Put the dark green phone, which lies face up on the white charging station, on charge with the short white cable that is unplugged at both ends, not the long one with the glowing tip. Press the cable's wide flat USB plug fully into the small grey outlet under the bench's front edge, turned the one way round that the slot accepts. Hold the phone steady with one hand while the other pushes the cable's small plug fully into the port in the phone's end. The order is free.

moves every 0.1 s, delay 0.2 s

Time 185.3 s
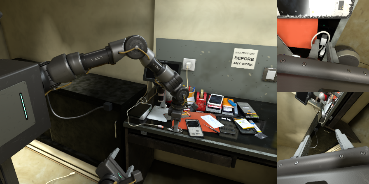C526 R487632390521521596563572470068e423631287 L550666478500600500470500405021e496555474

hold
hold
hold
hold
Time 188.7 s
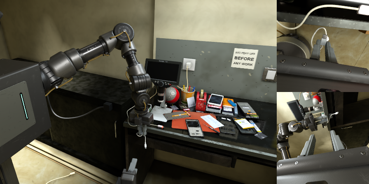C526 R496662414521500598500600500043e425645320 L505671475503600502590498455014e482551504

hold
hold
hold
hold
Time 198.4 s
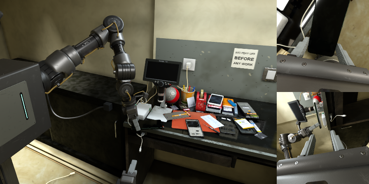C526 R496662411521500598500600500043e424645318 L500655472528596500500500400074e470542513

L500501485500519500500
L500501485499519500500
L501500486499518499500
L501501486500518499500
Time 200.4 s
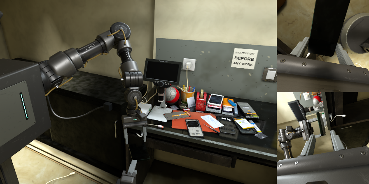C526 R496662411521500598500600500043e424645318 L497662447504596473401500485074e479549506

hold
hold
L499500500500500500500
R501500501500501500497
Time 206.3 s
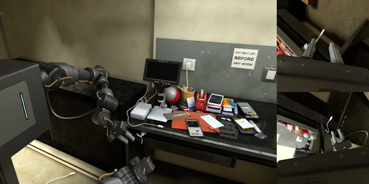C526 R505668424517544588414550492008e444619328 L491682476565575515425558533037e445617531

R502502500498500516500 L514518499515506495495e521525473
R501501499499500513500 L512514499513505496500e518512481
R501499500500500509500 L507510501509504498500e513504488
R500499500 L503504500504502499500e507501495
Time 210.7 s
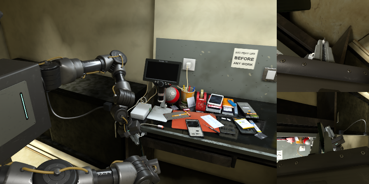C526 R507669424503549587403521491008e447610342 L501681472540592505409539513005e470585523

L503479483488492510500
L503480484489493508500
L503483487491494507500
L502490492495497504500
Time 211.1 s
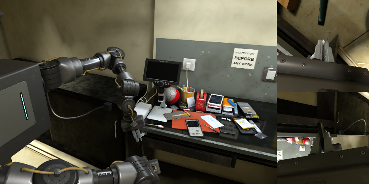C526 R507669424503549587403521491008e447610342 L502672465526596493404526495005e468581525

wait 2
L499500500500500500500
hold
L500500497
L502501494501499501500
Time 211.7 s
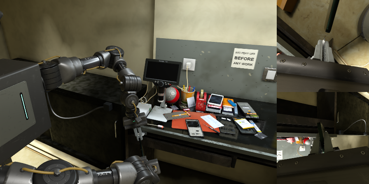C526 R507669424503549587403521491008e447610342 L503669463523597489403522491005e468580525

L502501492
L501500491
L501500492
L501500492
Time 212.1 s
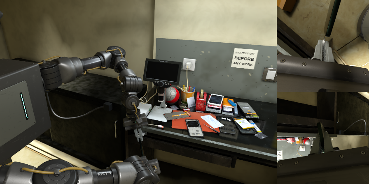C526 R507669424503549587403521491008e447610341 L503670461522597490403521491005e472580522

L501500492
L500499491
L500499491
L501499490
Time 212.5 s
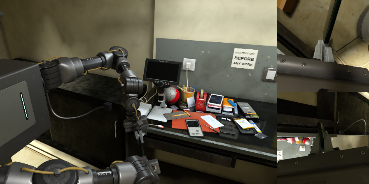C526 R507669424503549587403521491008e447610341 L504670458522597490403521491005e475580519

L501499491
hold
L500498494
hold
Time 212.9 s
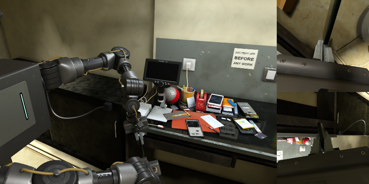C526 R507669422503550587403521491008e447610341 L504670456522597492403521491005e477580517

hold
L500498497
L500498501
L499498504498500500500
L499499506
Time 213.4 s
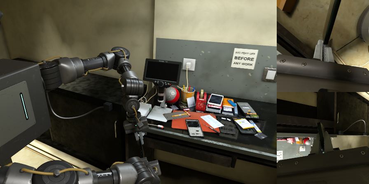C526 R507669423503549587403521491008e447610341 L504670457522597491403521491005e476580518

L499499505
hold
hold
L500500504
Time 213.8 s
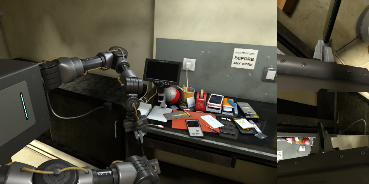C526 R507669424503549587403521491008e447610342 L503670459522597490403521490005e473580520

L499500507
L499500502
L500499495
L501499491
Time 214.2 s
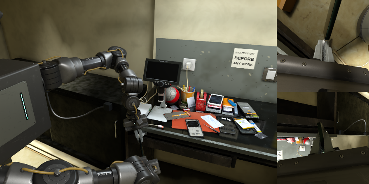C526 R507669424503549587403521491008e447610342 L503670460522597490403521490005e472580522

L501500490
L501500490
L501499490
L501498488
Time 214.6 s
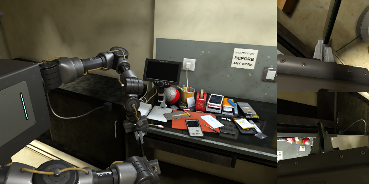C526 R507669423503549587403521491008e447610341 L504670457522597491403521490005e475580518

L501498487
L501498488
hold
L501498492498501500500
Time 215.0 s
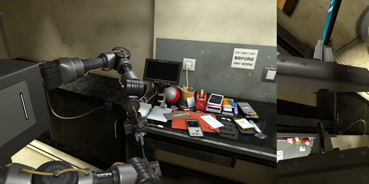C526 R507669421502549587403521491008e447610340 L504670455522597492403521490005e478580516

hold
hold
L500498495
L499498499
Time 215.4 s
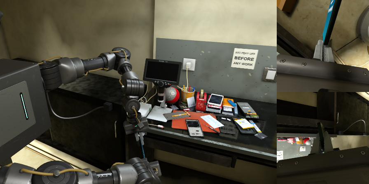C526 R507669421503549587403521491008e447610340 L504670455521597492403521490005e478580516

L499498502
L499499504
L499499505
L499499506
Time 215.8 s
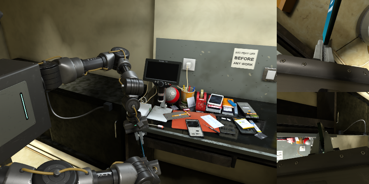C526 R507669423503549587403521491008e447610341 L504670457521597491403521491005e475580518

hold
hold
hold
L500499501499500500525
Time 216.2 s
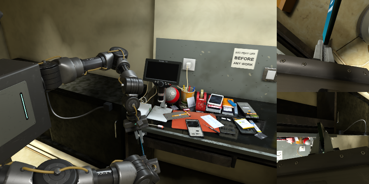C526 R506669424503549587403521491008e447610342 L503670458521597490403521491005e474580520

hold
hold
hold
L499499500500500500511
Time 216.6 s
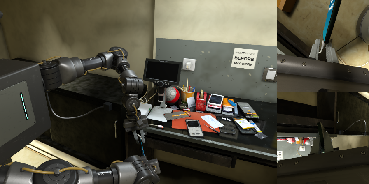C526 R507669424503549587403521491008e447610342 L504670459521597490403521491030e473580520

L497492501e499494501
R500499500500500499500 L496484501500500500518
R499499501501500496500 L495476502
R499500501502500491500 L494473503500500500509
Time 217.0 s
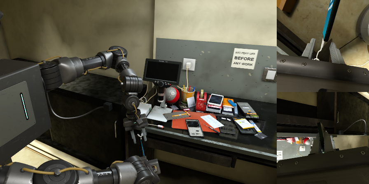C526 R507669424503549587403522491008e447611341 L503666459521597490403521491055e473578521

R500501502502500487500 L495480501
R501501502502500484500 L497490500499500501505
R500501503502500483500 L500497499498500503500
R500500503503500483500 L501499498497500504505
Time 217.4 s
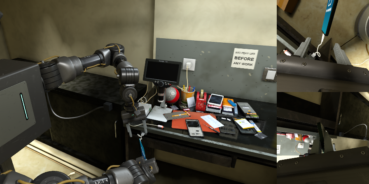C526 R507670425512547588408539491008e445616333 L501658460521597489402520491069e470576524

R499500503503500483500 L500500498496500504500
R499501503503500483500 L500500498496500504506
R499501503502500483500 L500500498496501504500
R499500504502500483500 L500501498496501504505
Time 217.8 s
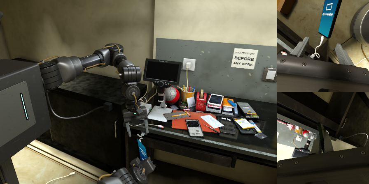C526 R507670426523540589422562493008e442623327 L501658459515598484401514490080e469576525

R499501503502500483500 L500501499496500504500
R499501503503500483500 L500500498496500504506
R499500503503500483500 L500500498496501504500
R499500503502500483500 L500500498496501504504
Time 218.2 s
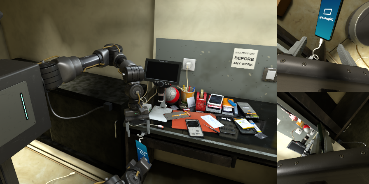C526 R506671428532530590441580494008e439628325 L501658458509597478401506490091e467577526

R499501503502500483500 L500500498496500504500
R499500503503500483500 L500501498497500503500
R498500503503500483500 L500506497498500502500
R498500503502500482500 L500512496
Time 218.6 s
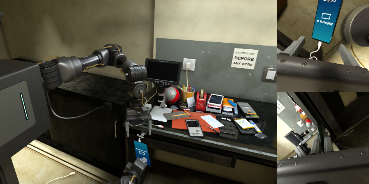C526 R506671429539519590463593496008e435633326 L501659457503596473400500491095e467577526

R498500503502500482500 L500518495
R499500503502500484500 L501521494
R499499503502500487500 L500522493
R498499502502500489500 L500521494
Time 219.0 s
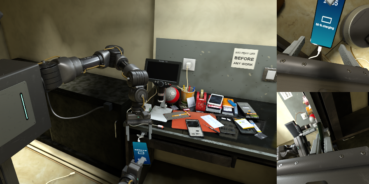C526 R506671431542507591489599498008e432638329 L501666455502596472400499490095e469579524

R498500501501500494500 L500512496e505501496
R500499500501500498500
R500499500
L499500500500500500460
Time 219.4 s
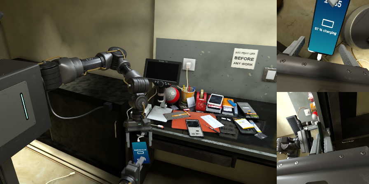C526 R505671431542501591499600499008e431640332 L502672454502596472400499490095e472581522

L500500500500500500460
L500500500500500500460
L500499500500500500460
L499499500500500500460
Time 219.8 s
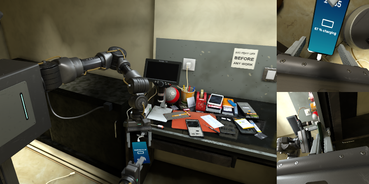C526 R505671431542501591499600500008e431640332 L502672454502596472400499490076e472581522

R500499500 L499500500500500500490
R500499500500500500500 L499500500500500500490
L500500500500500500490
hold
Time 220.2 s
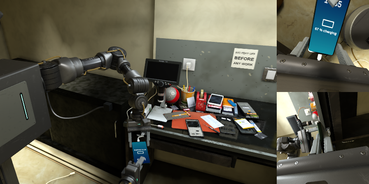C526 R505671431542501591499600499008e431640332 L502672454502596472400499490074e472581522

hold
hold
hold
hold
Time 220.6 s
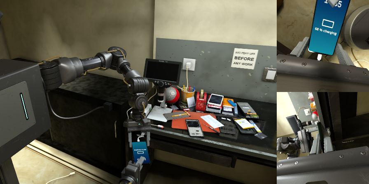C526 R505671431542501591499600499008e431639332 L502672454502596472400499490074e472581522

hold
hold
hold
R500496500e500497500 L499497499e501497499
